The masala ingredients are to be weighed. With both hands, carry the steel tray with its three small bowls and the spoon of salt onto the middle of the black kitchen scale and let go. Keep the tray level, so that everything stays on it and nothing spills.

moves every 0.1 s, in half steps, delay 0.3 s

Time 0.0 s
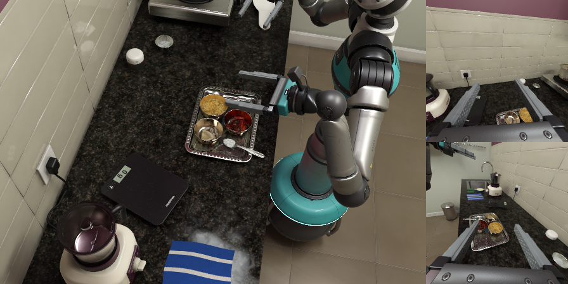C555 R543740534449536422416499555080e615772586 L523708435412525540538488592080e601753390

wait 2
R497498494497500500500
R494496486494500500500e503500503
R491496478489498500500e506498505
R489496471484498499500e510498504
R487494464482500499500e510498504
R486494459479500499500e511498505
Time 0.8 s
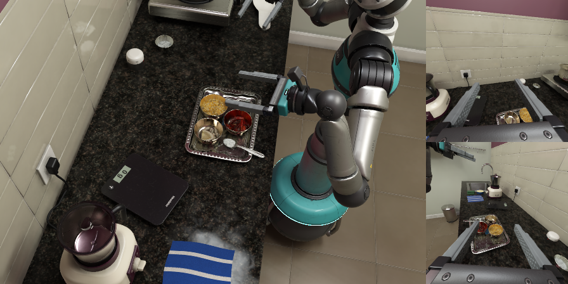C555 R542739532449532420416501554080e615772586 L523708435412525540538488592080e601753390

R484496455473500497500e513500507
R482496455469502495500e514498505
R483500457467504494500e517498505
R483504460464506491500e519498506
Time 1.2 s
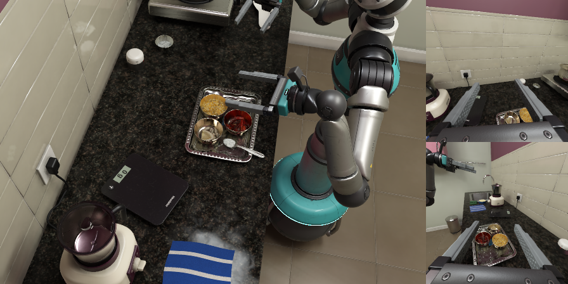C555 R539738523450519416416511553080e617772587 L523708435412525540538488592080e601753390

R482510464464510488500e520498508
R482518469463512487500e520496508
R484524476463514484500e522496509
R485532486464518483500e522496509
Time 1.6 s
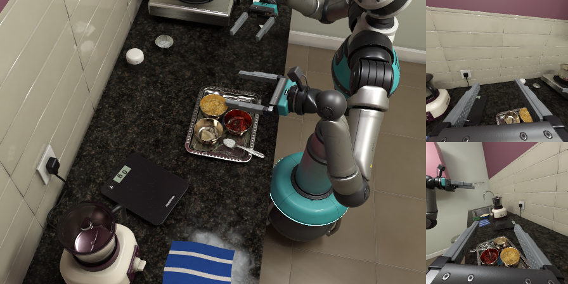C555 R535739514447500415420531551080e621771589 L523708435412525540538488592080e601753390

R487538496467520483500e522494509
R490546502470522480500e520494508
R492552509472524480500e520494508
R498554514474524481500e519494506
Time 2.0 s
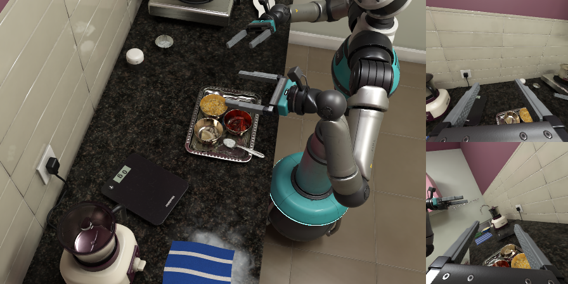C555 R532746510436486425431554549080e625770591 L523708435412525540538488592080e601753390

R502556521480524481500e517492508
R506554522484522482500e514492508
R508552521485520484500e513494507
R508546521488518486500e510496504
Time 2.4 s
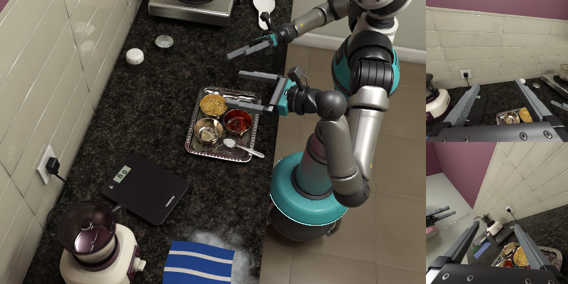C555 R531758513421483440449572547080e630769592 L523708435412525540538488592080e601753390

R508538518491514489500e510496504
R509528514494510492500e507496504
R506518508497508494500e504498501
R503508503
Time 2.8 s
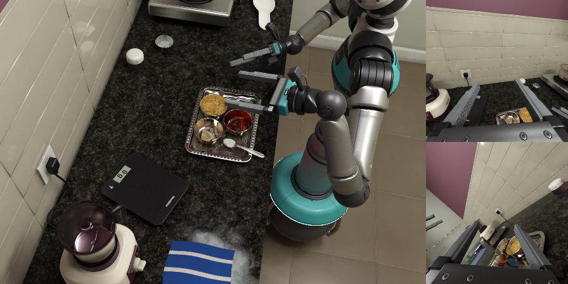C555 R533768517413487453464581546080e632768593 L523708435412525540538488592080e601753390

hold
R500500500
hold
hold
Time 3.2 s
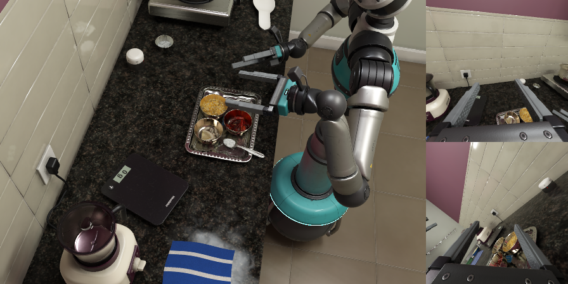C555 R534770518411489456467583546080e633768593 L523708435412525540538488592080e601753390

R499504501506504497460 L494522503501500496460
R499508501511508494460 L486548506503500491460
R499514501518510490460 L476574511502498486460
R499520501524512486460 L471594514504498481460
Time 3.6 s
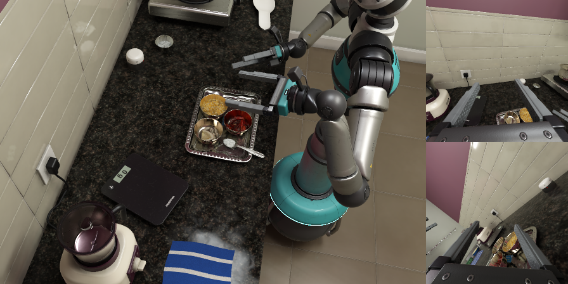C555 R533770518410490457469582547080e633768593 L523709435412526540538487592080e601753390

R499522501526514484500 L468602514505498480500
R500522503528514482500 L469602512505498480500
R500522503528512482500 L471604514502498480500
R501522501526512484500 L469602515502498480500
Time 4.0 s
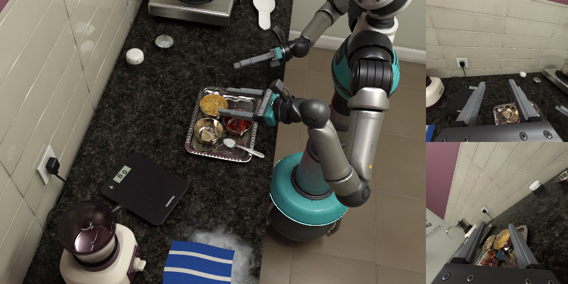C555 R533774519406506465481576562044e628766595 L516728437415535540535480592044e605760394

R501522501526512481500 L469602515504496479500e504510507
R500522503526510481500 L469602512504496479500
R500522503526508481500 L471602514502496480500
R501522501526508481500 L469600515502496480500
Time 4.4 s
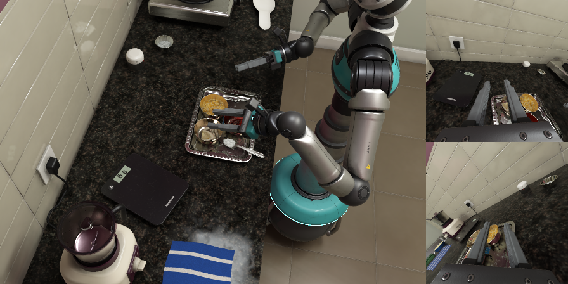C555 R533779519406525477498563578031e621768593 L509751441421547539529472592031e607764397

R503518503525508479500 L471596514504496481500
R503518503523508481500 L475590512502496483500
R503514503518506487500 L482570510501496487500
R501510501512502490500 L488546507500498492500
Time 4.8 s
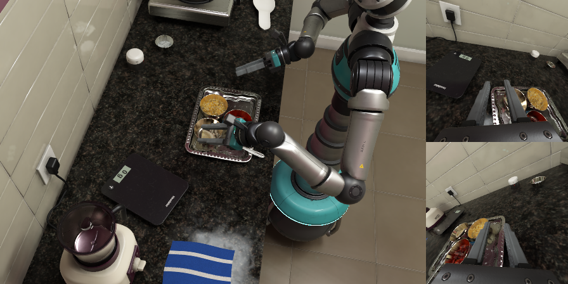C555 R534784520410542490511546588031e614770587 L502773443428557538522466592031e604767400

L493522504500498494500
hold
L500500500500500500500
R500500500
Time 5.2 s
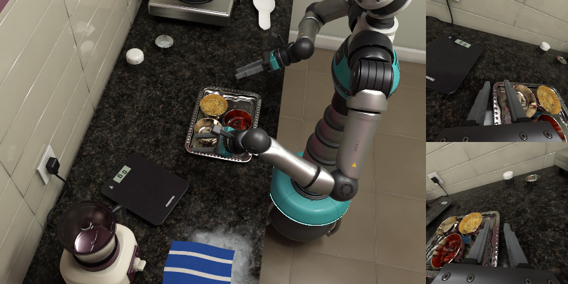C555 R534786520413550496516536592031e609772584 L499784445431563537517464592031e601770403

hold
R503502500 L499502499
R515512495500502500500 L500516500
R528524488 L500530503
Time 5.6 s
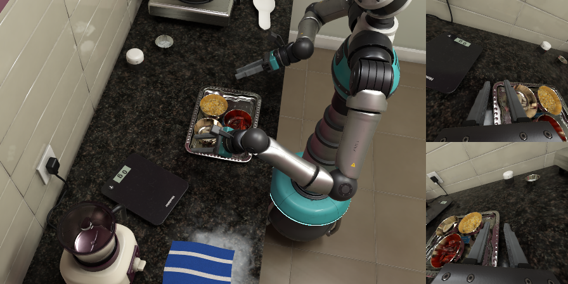C555 R534786520413549496516536592031e609772584 L499784445431563537517464592031e601770403

R536530482500502500500 L502540507
R538532483 L502542510
R532534483500502500500 L500540511
R525532482 L502532513
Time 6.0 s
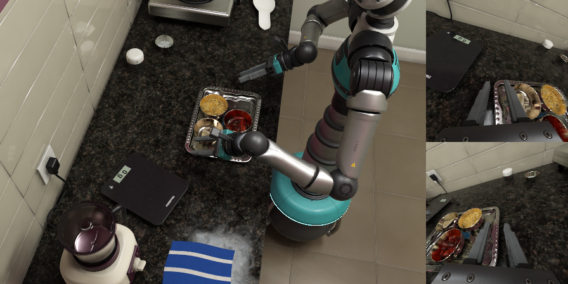C555 R539790518413549497518536592031e613775582 L499790445431563537517464592031e603771405

R515530484 L503528511
R508528488 L503522508
R504518493 L502514507
L500504503
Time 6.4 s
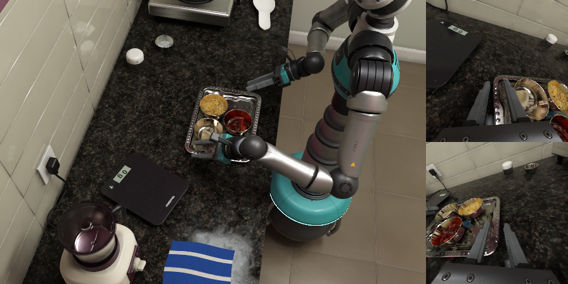C555 R545797514413549498518536591031e617778579 L499798448431562537517464592031e604774407

hold
hold
hold
R497504497500498500500 L501504499
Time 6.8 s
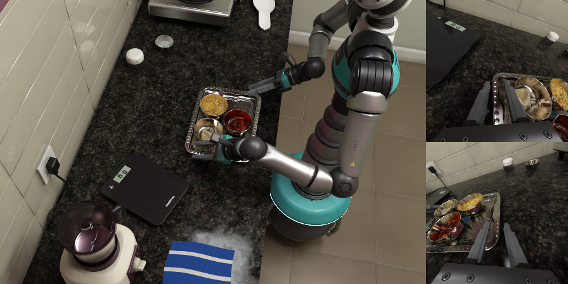C555 R545800513413549498518536591031e618778578 L500799449431563537517464592031e605775408

R497508494 L503508497
R498510496 L503512497
R501512499 L501512499
hold
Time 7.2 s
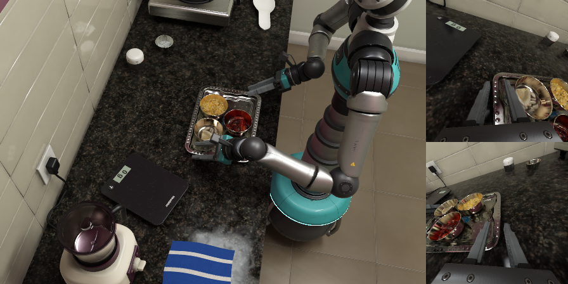C555 R545801513413549497518536592031e618778578 L500800448431563537517464592031e605775408

R500504500501500499500 L499506501501502499500
hold
hold
R500504500499500499469 L499506501500500500469
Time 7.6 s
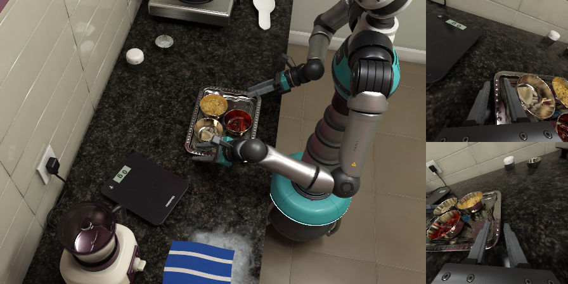C555 R545801513413549497517536592031e618779578 L500801448431562538518464592031e606775408

hold
L500504503501500499500
R499500501
L499502499
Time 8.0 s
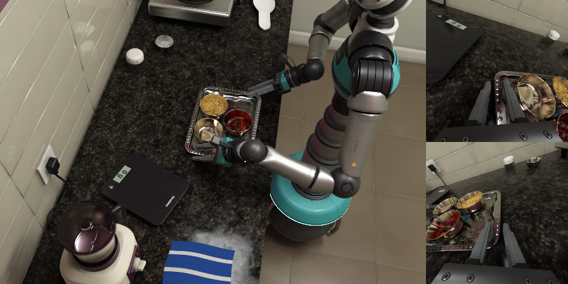C555 R545802513413550497518536592018e618779578 L500802448431562537518465592018e606775408

R500502503503500500500
hold
hold
R501496501 L499498499
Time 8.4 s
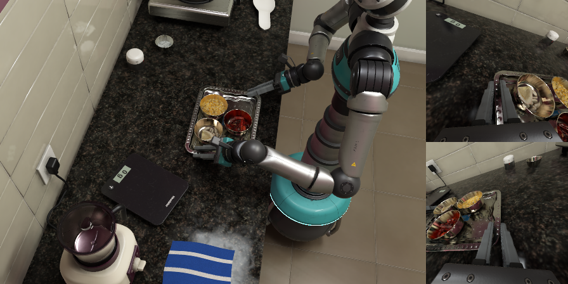C555 R545802513413549497518537591015e618779578 L500801448432562539518463591013e606775408

R500490503 L499492499
R499482501 L499482499
R500476500 L497474497
R501472499 L497472497
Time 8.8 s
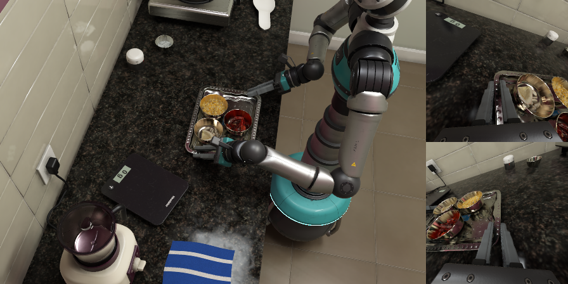C555 R545801513413550497518536591015e618779578 L500801448432562539518463591013e606775408

R501470501 L499470499
R501474501 L499472499
R501480501 L499478499
R500488500 L497486497
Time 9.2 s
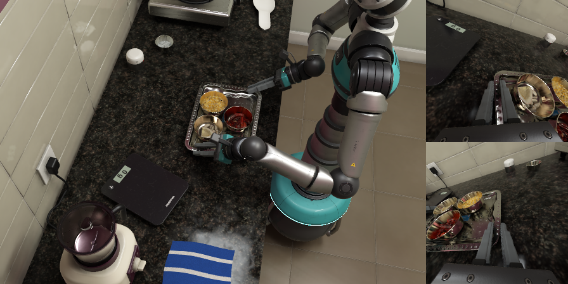C555 R545796513413550497518536591015e617779578 L500796448432562539518463591013e604774407

hold
R501498501
hold
hold
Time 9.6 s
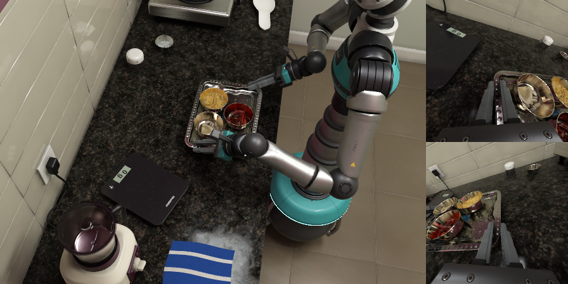C555 R545793513413550497518536591015e616779577 L500793448432562539518463591013e604773406

R499500499503498500500 L497498494
R494498495 L495496490499498501500
R487498491503496500500 L491496483499496501500
R480496484501494501500 L486496476497494500500
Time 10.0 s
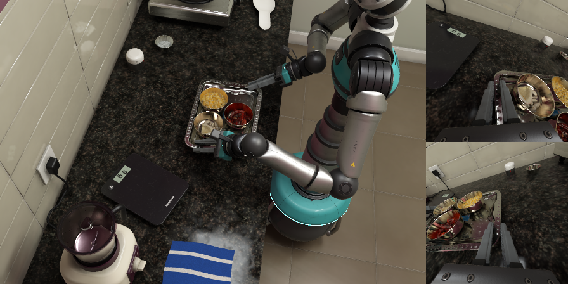C555 R545793512413550497518536591015e616778577 L500793448432562539518463591013e604773406

R471494478501494501500 L482494467497494500500
R465494473503492500500 L480494460497492500500
R458494469503492500500 L476494453497490503500
R452494463501490501500 L471494449497490503500
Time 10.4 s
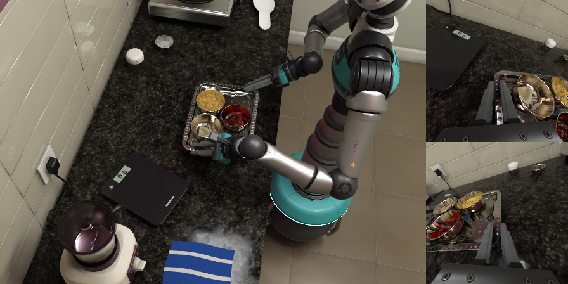C555 R540792509413549494515537592015e612779575 L497792443431562537515463592013e602772405

R446494458501488501500 L470496442497488500500
R442496454503488500500 L468498437497488500500
R438496453503488500500 L465498435497486500500
R433498448501486501500 L465500432497486500500
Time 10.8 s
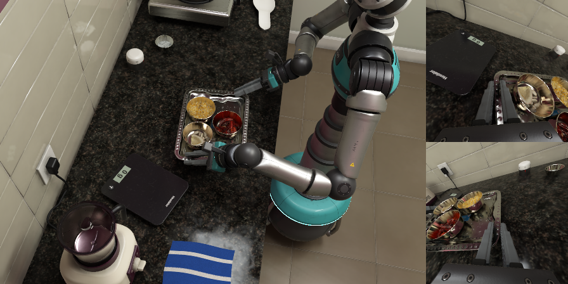C555 R530792501414550488508537593015e603778570 L491791432428562532509462592013e600770403

R430498446501486501500 L464500430496486502500
R429498444501486501500 L464500430496486502500
R430496443501486501500 L464500430497486500500
R430498443503486503500 L464500430496486499500
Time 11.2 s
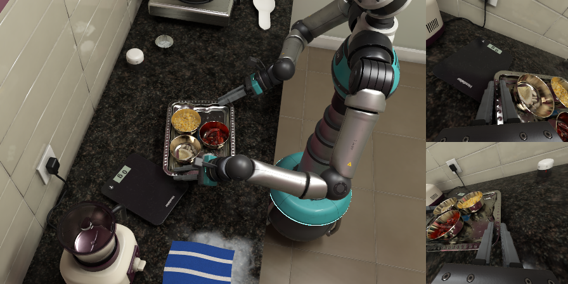C555 R515792490416550480499537593015e592775562 L484791418426562525499462593013e595767402

R430498443503484503500 L465500432494484500500
R432500444501486501500 L465502435496486502500
R435500447501486501500 L467504439497486500500
R437502447501486501500 L468506443497488500500
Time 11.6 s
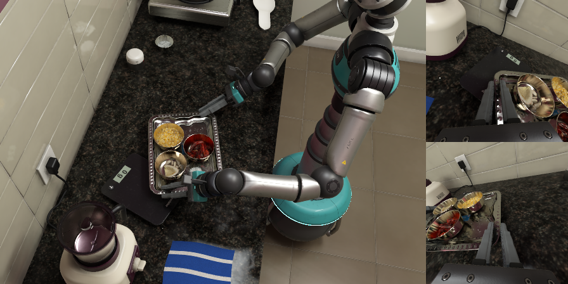C555 R499792477418550471489536593015e582770553 L476791402424562516489463592013e588763402

R443502452501488501500 L471506449497488500500
R449504455501490501500 L474508454497490500500
R455506458501490501500 L477508460497490500500
R461506463501490501500 L480510465497492500500
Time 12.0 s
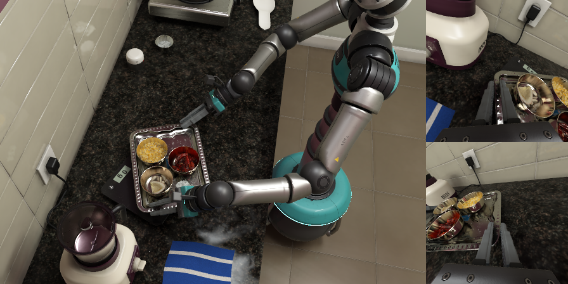C555 R486793467421550464481536591015e573763542 L469792389422562509481463591013e580760404

R468502470502492504500 L484508474497494500500
R477502475502494504500 L487506479497496500500
R484502482 L493506488
R490502488 L496506493499498499500
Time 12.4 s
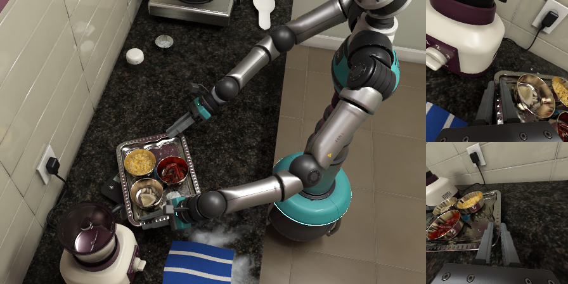C555 R476795459424550459476536590015e569756531 L464794381422562504476463590013e573756406

R497504494501498501500 L499508501
R500506497 L499506504
R501506496 L500508503
R501506496 L500510503
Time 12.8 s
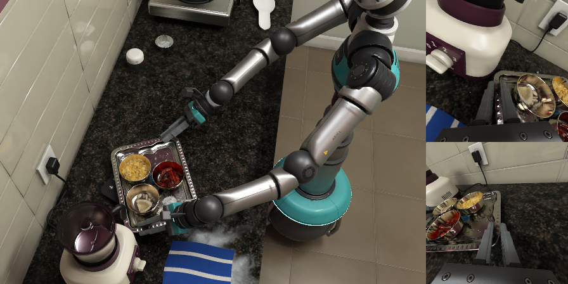C555 R474796457424550458475536590015e569753526 L463796378422562503474463589013e571754407

R503504497 L502510504
hold
hold
hold
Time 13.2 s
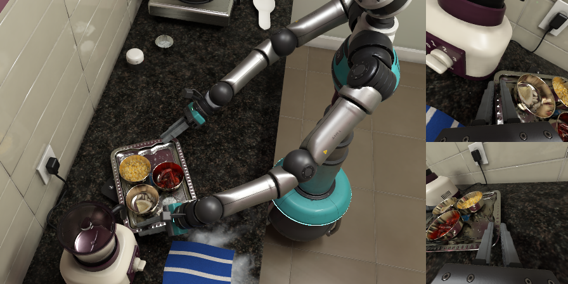C555 R474797457424550458474536590015e569753525 L463796378421561503474463589013e570754407

R503504497500498500516 L502510504500500497518
L502508504
R500504500 L499500501499500499500
L500498500
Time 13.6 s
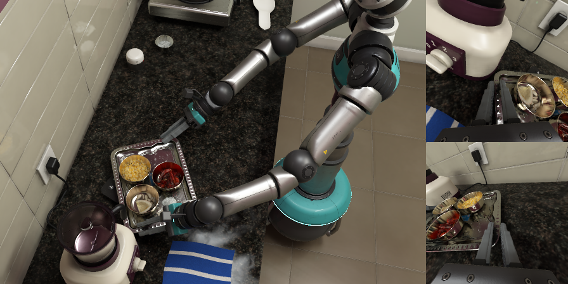C555 R474797456424549458474536589018e569754525 L463797378421562503474463589019e570754408

hold
hold
hold
hold
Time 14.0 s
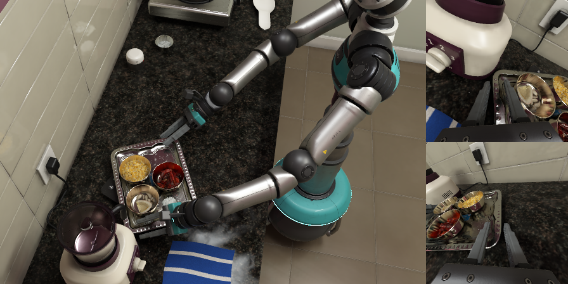C555 R474798456424549458473536589031e569753525 L463797378422562502474464589031e570754408

R499492504 L503492497
R497480509 L504482493
R499468513 L505470489
R503460517 L511460485
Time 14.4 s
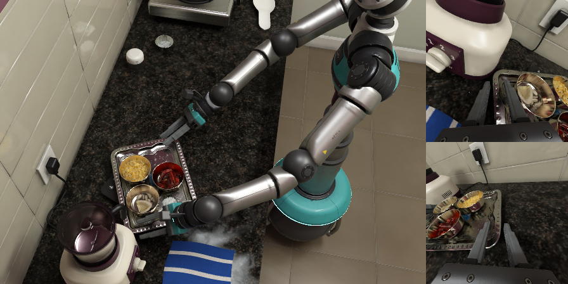C555 R474797457424550458474536590031e569753526 L463796378422562502474464590031e570754407

R514456524 L522454488e528504479
R522454529 L532452495
R526452530 L537452499
R529450530 L538450500
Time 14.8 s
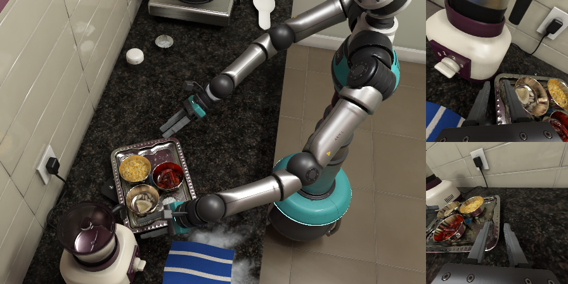C555 R475789460424550458474536590031e567753534 L466788376422562502474464590031e574754404

R535450530 L544450508
R541450530 L547450517
R536460523 L537460516
R525474515 L524472512
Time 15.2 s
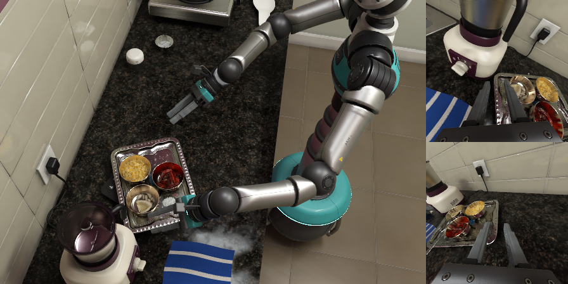C555 R482778467424549458474536590031e567753547 L475777377422562502474464590031e585754397

R510488507 L510488507
L503496503
R500500500
hold
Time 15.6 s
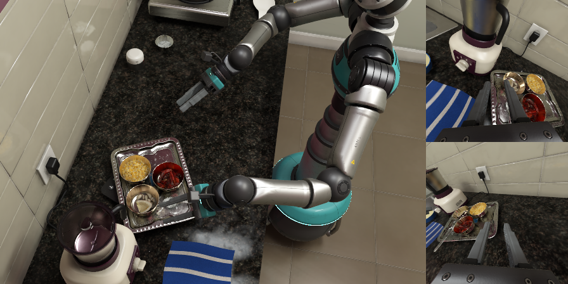C555 R488771471424549458474536590031e568752553 L481771380422562503474464590031e591753393

L500500500500498500500
hold
hold
hold
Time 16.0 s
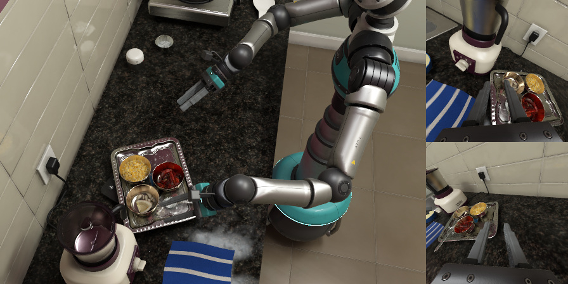C555 R488771471424549458473536590031e568752553 L481771380422562502474464590031e591754393

hold
hold
hold
hold
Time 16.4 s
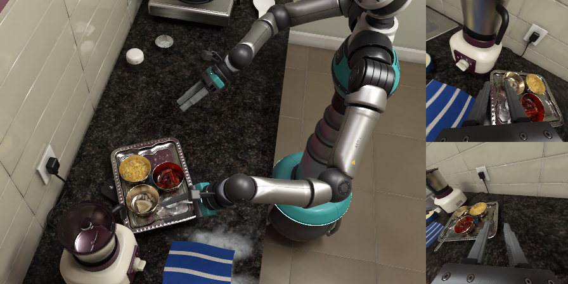C555 R488771471424549458473536590031e568752553 L481771380422562502474464589031e591754393

hold
hold
hold
hold
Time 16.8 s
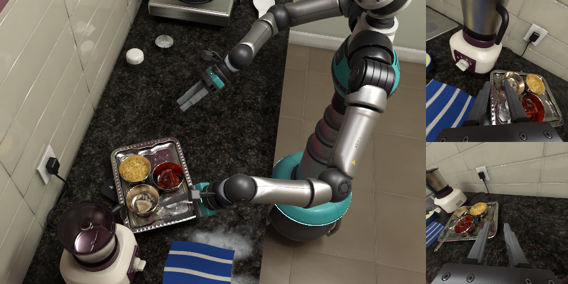C555 R488771471424549458473536590031e568752553 L481771380422562502474464589031e591754393

hold
hold
hold
hold
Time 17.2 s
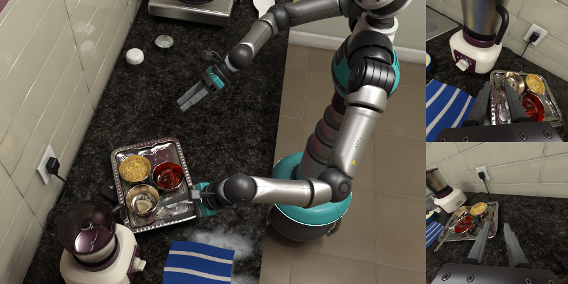C555 R488771471424549458473536590031e568752553 L481771380422562502474464589031e591754393

done
